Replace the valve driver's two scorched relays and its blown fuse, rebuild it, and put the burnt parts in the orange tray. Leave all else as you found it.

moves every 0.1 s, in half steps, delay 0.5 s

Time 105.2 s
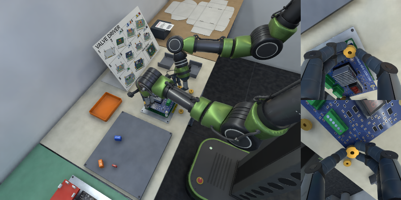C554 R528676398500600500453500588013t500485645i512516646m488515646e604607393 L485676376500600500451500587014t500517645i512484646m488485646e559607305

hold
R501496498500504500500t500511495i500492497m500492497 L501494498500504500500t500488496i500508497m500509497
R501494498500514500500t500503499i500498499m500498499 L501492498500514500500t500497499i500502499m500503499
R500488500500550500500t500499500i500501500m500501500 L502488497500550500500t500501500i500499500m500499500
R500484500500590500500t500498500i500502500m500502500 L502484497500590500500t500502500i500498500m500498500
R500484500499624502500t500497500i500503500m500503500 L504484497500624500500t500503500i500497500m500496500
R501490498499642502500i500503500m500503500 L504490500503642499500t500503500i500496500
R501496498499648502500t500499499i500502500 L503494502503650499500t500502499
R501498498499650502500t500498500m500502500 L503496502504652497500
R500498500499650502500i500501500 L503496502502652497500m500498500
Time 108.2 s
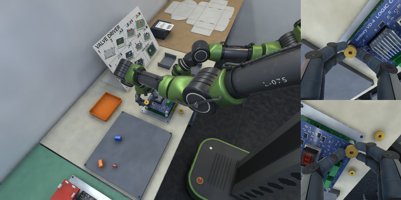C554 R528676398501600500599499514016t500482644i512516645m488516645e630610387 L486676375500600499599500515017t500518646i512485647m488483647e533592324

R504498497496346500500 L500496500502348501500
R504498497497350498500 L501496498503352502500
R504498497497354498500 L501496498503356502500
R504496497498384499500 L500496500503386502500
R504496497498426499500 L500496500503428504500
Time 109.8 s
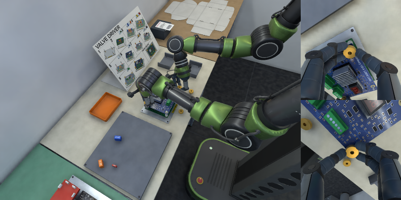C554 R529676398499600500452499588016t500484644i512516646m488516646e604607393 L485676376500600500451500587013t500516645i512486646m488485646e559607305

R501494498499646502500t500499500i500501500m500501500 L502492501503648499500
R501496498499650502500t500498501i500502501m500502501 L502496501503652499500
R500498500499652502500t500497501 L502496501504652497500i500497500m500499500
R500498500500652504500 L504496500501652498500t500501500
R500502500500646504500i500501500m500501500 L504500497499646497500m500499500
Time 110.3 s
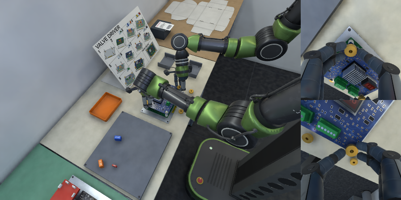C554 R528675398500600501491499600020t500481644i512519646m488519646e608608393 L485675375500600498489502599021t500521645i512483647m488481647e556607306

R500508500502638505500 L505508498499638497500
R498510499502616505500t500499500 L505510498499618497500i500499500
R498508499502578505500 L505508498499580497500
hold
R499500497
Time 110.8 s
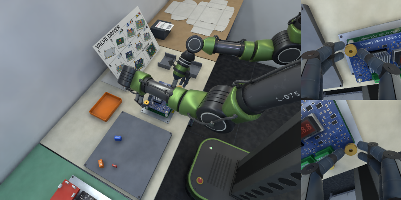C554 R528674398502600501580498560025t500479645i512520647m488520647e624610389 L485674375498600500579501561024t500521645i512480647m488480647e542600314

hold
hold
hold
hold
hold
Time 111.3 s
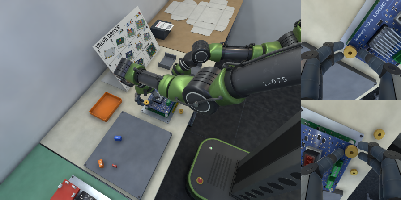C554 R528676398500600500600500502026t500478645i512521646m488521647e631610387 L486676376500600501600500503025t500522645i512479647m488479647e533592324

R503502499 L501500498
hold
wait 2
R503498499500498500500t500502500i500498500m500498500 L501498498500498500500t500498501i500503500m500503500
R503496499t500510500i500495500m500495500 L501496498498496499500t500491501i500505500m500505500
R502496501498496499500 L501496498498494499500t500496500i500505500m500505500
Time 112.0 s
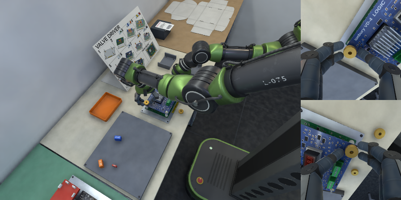C554 R528676398500600500600500501026t500478645i512521646m488521647e631610387 L486676375500600500600500502025t500522645i512479647m488479647e533592324

R502496501500488500500t500504500i500495500m500495500 L503496499500486500500t500497500i500506500m500506500
R503498499500456500500t500498500i500498500m500495500 L500498500500456500500t500500499i500503500m500506500
R504500497500420500500i500501500m500495500 L500498500500418500500t500494498i500503499m500502499
R504498497500388500500t500508498i500497499m500497499 L503498499500386500500t500486495i500506497m500506497
R501498498499368502500t500516494i500492497m500495497 L503498499502364501500t500480492i500510496m500510495
R499498497497358501500t500522491i500487495m500492496 L500498500502354501500t500479491i500511495m500513494
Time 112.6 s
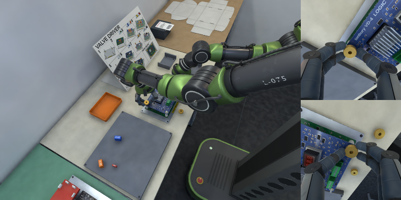C554 R528676398500600500600500502018t500483646i512518647m488517647e631610387 L486676375500600499600500505018t500518646i512482647m488483647e532591325

R502498497497354501500t500521491m500491496 L500498500502350501500t500481492m500513495
R504496497497352501500 L500496500502350501500
R504496497497352501500 L501496498502350501500i500509497
R504496500498354499500 L501496498503352502500
R504496500498360499500 L501496498503356502500
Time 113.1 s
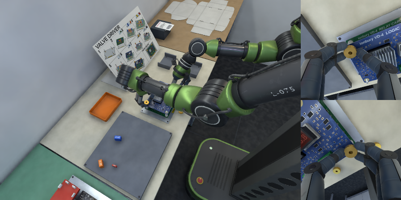C554 R528676398501600501581499559015t500482646i512515646m488513646e627611388 L486676375500600499578501562015t500517646i512485646m488485646e539597318

R503492499499392497500 L501492498503388502500
R503488499499432497500 L503488499503432504500
R503488499 L503486499
Rt500516494i500486495m500488496
hold
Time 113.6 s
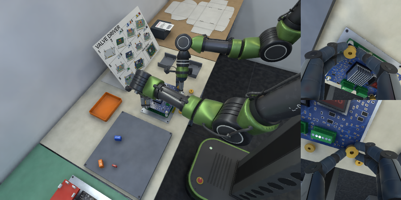C554 R528676398499600501495499600013t500484645i512515646m488514646e612609392 L485676376501600498488502599014t500517645i512486646m488484646e553606308

hold
hold
hold
hold
L503490499500504500500t500489495i500507497m500510496
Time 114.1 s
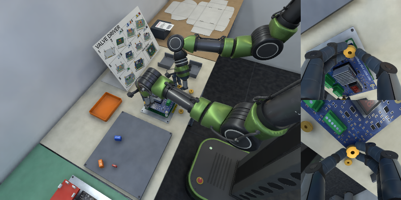C554 R528675398500600500457500590013t500485645i512516646m488515646e605608393 L485676376501600500451500587014t500516645i512486646m488484647e559608305

L503490499500516500500t500497499i500502499m500502499
L503488499500552500500t500501500i500499500m500499500
L503488499499592502500t500502500i500497500m500497500
R503498499 L503490499499626502500t500503500i500496500m500496500
L503496499500642500500t500503500i500496500m500496500
L502498501501648498500
L502498501504650497500i500498500
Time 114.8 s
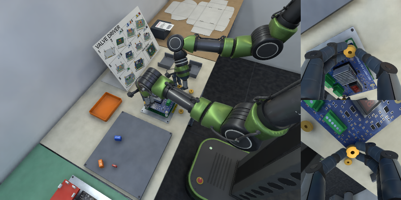C554 R528675398500600500457500590013t500485645i512516646m488515646e605607393 L485676376501600501452500588015t500517645i512485646m488484647e559608305

L502496501502652497500
L503498499501652498500t500501500i500499500
L504504497499650497500i500499500
L506510497499640497500
L506508497499602497500
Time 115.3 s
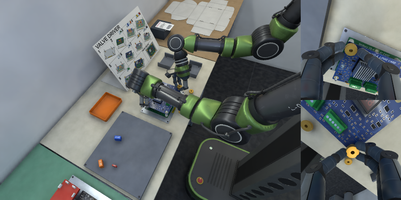C554 R529675398500600500457500590013t500485645i512516646m488515646e604607393 L485674375500600499526502596024t500521646i512481647m488479647e550604309

L505504498499560497500
hold
hold
hold
hold
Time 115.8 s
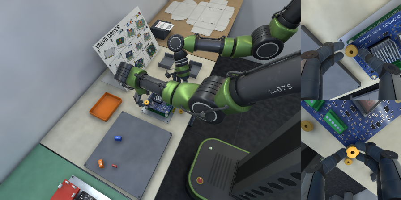C554 R529675398500600500457500590013t500485645i512516646m488515646e605607393 L485675375499600500596501528026t500522646i512479647m488479647e536595320

L501498498500498500500t500495500i500504500m500505500
L501498498500496500500t500494500i500505500m500506500
L501498498500494500500i500505500
L504498497499486502500i500505500m500506500
L501498498499452502500t500500499i500505500m500505500
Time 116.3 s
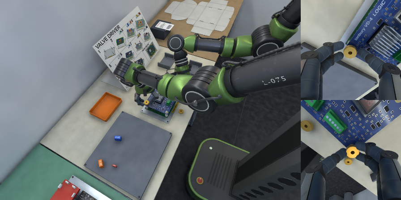C554 R529675398500600500457500590013t500485645i512516646m488515646e605607393 L486676375500600500600500502026t500522646i512479647m488479647e533591324

Rt500515494i500485494m500487495 L501498498499410502500t500492497i500504498m500505498
L503498499500376500500t500485494i500508496m500509496
L503498499502358501500t500480491i500511495m500512494
L503498499503352499500t500481492
L500498500503350499500i500511496
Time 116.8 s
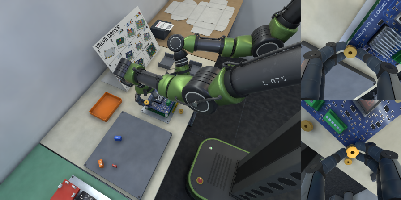C554 R529675398500600500457500590013t500485645i512516646m488515646e605607393 L486676375500600500600500507017t500519646i512483647m488484647e533592324

L500498500503350499500t500484493m500512495
L498498499502350501500
L499496497501352503500
L499496497503360504500
L500492500504398505500
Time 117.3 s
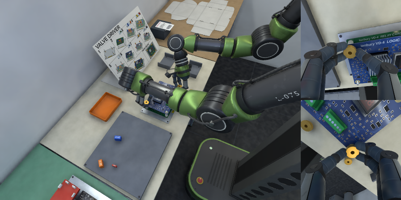C554 R529675398500600500457500590013t500485645i512516646m488515646e605607393 L486676375500600498561501579013t500516645i512485646m488486646e542600314

L500488500503440504500
L501488498
L501492498
hold
hold
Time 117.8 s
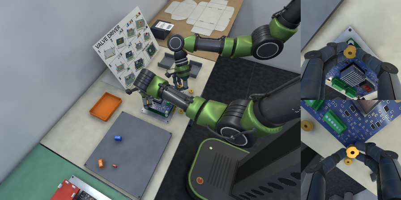C554 R529675398500600500457500590013t500485645i512516646m488515646e605607393 L485676375502600499466502594013t500516645i512485646m488486646e556607306

hold
R501486498500524500500 L503484499502526501500
R501474498500548500500 L503474499502552501500
R501466498500568500500 L503466499502572501500
R501468498500570500500 L503468499500574500500
R501478498499552502500 L502478501500556500500
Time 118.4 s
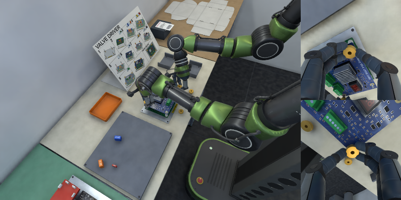C554 R529675398500600500457500590013t500485645i512516646m488515646e604607393 L485675375501600500450501587013t500516644i512485646m488486646e559607305

hold
hold
hold
R503498499500500500500 L501498498
Lt500485494i500512495m500513494
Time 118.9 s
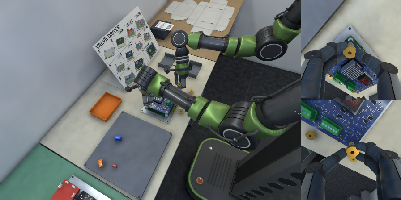C554 R528671398501600501485500599013t500485645i512516646m488515646e609608393 L485671375500600500479500598013t500516644i512485646m488486646e557607305

R505498496500504500500 L505498496500502500500
R516498484500522500500 L525498484500510500500
R530500466500544500500 L549498470500520500500
R547506448500568500500 L577498456500532500500
R556514437500580500500 L597496446502540501500
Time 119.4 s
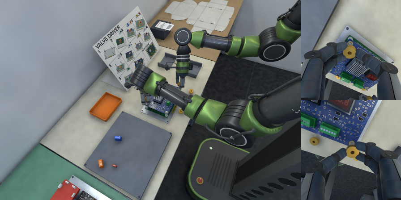C554 R528669398500600500497500600013t500485645i512516646m488515646e611609392 L485669376500600500493500600013t500516644i512485646m488486646e555606306

R548536447500568500500 L607498440502546501500
R534558464499546502500 L610498438500548500500
R516574484 L610500438500548500500
R506580494 L607504440498546499500
R501568498 L593524449499540497500
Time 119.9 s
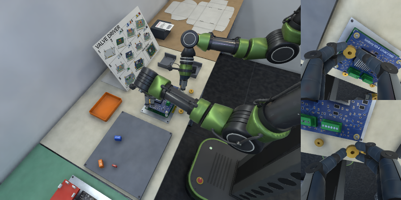C554 R533670393501600500522500598013t500485645i512516646m488515646e618610390 L492669371500600500504500600013t500516644i512485646m488486646e560608303

R503552499t500514494i500484493m500487494 L574546459499532497500
R503536499 L550570473
R503526499 L527582485500510500500
R503518499 L510578494500504500500
L504568497
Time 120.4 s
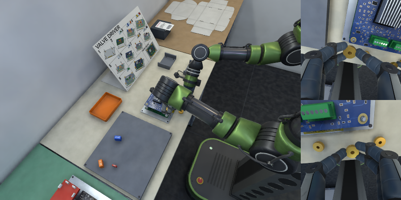C554 R538682387501600500546500589013t500485645i512516646m488515646e629611387 L514670359499600500536500593013t500516644i512485646m488486646e575610291

L501550498
L501536498
L503520499
L503510499
hold
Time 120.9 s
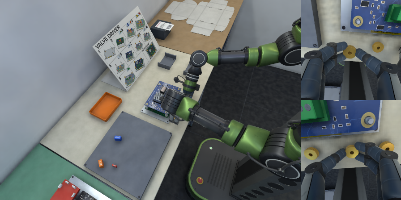C554 R538689387500600500546500589013t500484645i512515645m488514646e628611388 L522683355500600500546500589013t500516644i512485646m488486646e580610287

hold
hold
Rt500512496i500489496m500492497 Lt500489496i500510496m500510496
Rt500504499i500496499m500497499 Lt500496499i500503499m500503499
Rt500499500i500501500m500501500 Lt500501500i500499500m500499500
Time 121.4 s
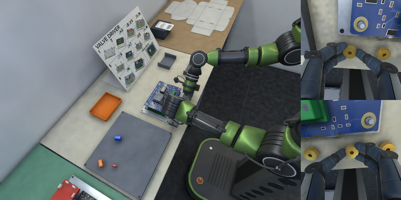C554 R538689387500600500546500589013t500484645i512515645m488514646e628611388 L522689355500600500546500589013t500516644i512485646m488486646e579610288

Rt500498500i500502500m500502500 Lt500502500i500498500m500498500
Rt500497500i500503500m500503500 Lt500503500i500497500m500497500
Rt500496500i500504500m500504500 Lt500504500i500496500m500496500
Rt500493500i500506500m500506500
Rt500493500 Lt500502500i500497500m500496500
Rt500493500i500502500 Lt500501500i500498500
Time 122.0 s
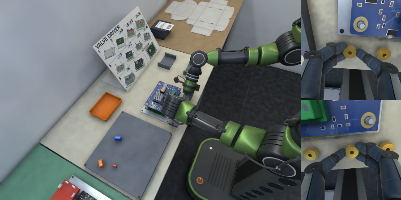C554 R538689387500600500546500589016t500483646i512517646m488515646e628611388 L522689355500600500546500589016t500518645i512484646m488484646e579610288

Lt500501500i500498500
R500494500 L501494498t500502500
R500474500 L501476498m500499500
R500450500t500501500 L503454499
R503426499t500503500 L503428499
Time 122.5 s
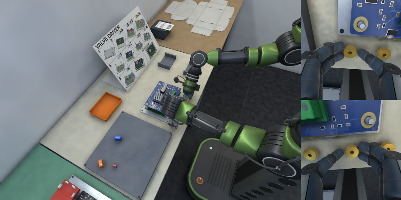C554 R538689387500600500546500589029t500476645i512523646m488521646e628611388 L522689355500600500546500589025t500522645i512480646m488480646e579610288

R501410498500496500500 L501412498502504501500
R496408503500478500500 L494406494506520506500
R491416509502452501500 L485410489509540512500
R485438515504424509500 L473428483513568521500
R480460519507402520500 L464450478514590528500
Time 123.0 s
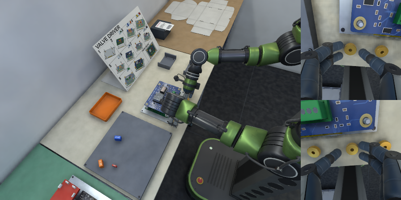C554 R538685387500600500546500589032t500474645i512523646m488522646e629611387 L521685355500600500546500589028t500523645i512478646m488478646e579610288

R478476520511388529500 L457466474512604536500
R477482521515382534500 L457472474509610542500
R478486520523380533500 L458474472501612547500
R478486520529382534500 L458474472497610551500
R479488518536384534500 L457476474489608556500
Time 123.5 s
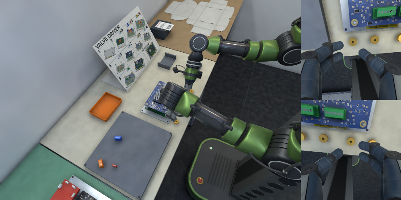C554 R536669388497600501521500598029t500476645i512523646m488522646e627611388 L519669354493600506566500575028t500524645i512478646m488478646e581610287

R480490516541384532500 L457476474484606557500
R481490514547386526500 L457476474475604557500
R481492514551388519500 L459476475467600550500
R482492513552390509500 L464478478464586540500
R480494512554390498500 L470482483465570526500
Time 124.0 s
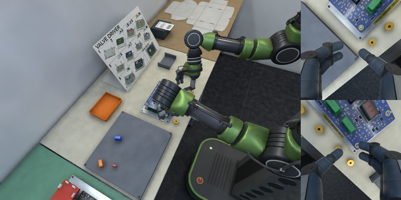C554 R531666393472596503447482583029t500476645i512523646m488522646e622610389 L509663349474594522596524512028t500524645i512478646m488478646e580610288

R481494510552390485500 L481488489475544516500
R480496507549390477500
R481496505543388464500
R482496504535384453500
R481496505527382444500
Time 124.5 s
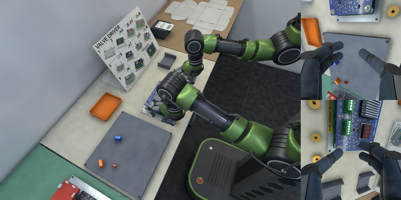C554 R526665396455589503412455514029t500476645i512523646m488522646e622610388 L500659344460587529569549447028t500524645i512478646m488478646e581610287

R480496507521382443500
R482498508516380451500
R484498507511380465500
R487498507507378479500
R487496507503378490500
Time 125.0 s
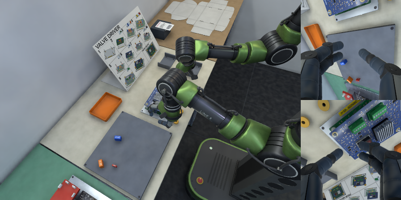C554 R522664398472596501426479436029t500476645i512523646m488522646e613609387 L498658343460588528558547433028t500524645i512478646m488478646e579610288

R487498507502378497500
R487498507502378501500
R487498507501380503500
R485498506501382503500 L500498500
R487498507501396503500
